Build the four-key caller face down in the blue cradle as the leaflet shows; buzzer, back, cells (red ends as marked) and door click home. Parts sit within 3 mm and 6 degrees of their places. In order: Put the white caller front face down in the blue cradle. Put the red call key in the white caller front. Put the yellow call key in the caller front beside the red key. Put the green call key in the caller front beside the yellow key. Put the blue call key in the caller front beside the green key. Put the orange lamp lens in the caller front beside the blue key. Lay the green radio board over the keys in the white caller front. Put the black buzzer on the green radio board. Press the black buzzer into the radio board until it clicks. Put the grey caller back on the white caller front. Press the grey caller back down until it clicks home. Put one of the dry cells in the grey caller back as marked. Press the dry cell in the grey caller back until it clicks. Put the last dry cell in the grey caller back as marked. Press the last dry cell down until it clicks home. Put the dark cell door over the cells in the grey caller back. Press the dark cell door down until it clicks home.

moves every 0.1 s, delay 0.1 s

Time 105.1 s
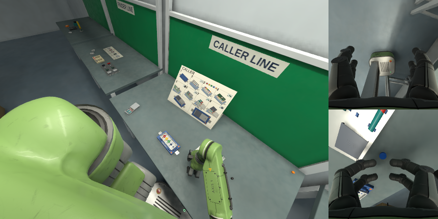C551 R533680293488599503480500402026t518479631i518521630m482521630r482479631e544633216 L372662316500600500561500579126t518574647i518426647m482426647r482574647e437617280

R501509499
R501506499500500500500
R501504499
hold
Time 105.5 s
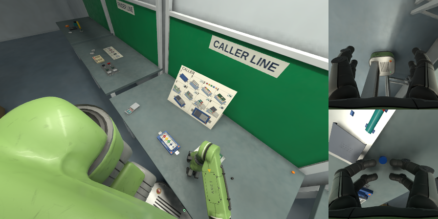C551 R533684293488599503480500402026t518479631i518521630m482521630r482479631e544635216 L372662316500600500561500579126t518574647i518426647m482426647r482574647e437617280

hold
hold
Rt500506500i500496500m500495500r500505500
hold
Rt500505500i500496500m500495500r500505500
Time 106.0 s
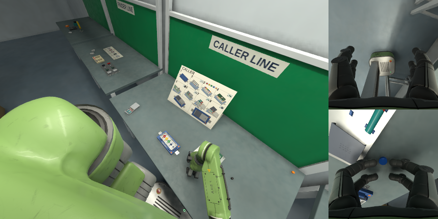C551 R533684293488599502480500402024t518481631i518520630m482520630r482480631e544635216 L372662316500600500561500579126t518574647i518426647m482426647r482574647e437617280

Rt500503500i500496500m500495500r500505500
Ri500496500m500495500r500505500
Rt500502500i500496500m500495500r500505500
Rt500503500i500496500m500495500r500505500
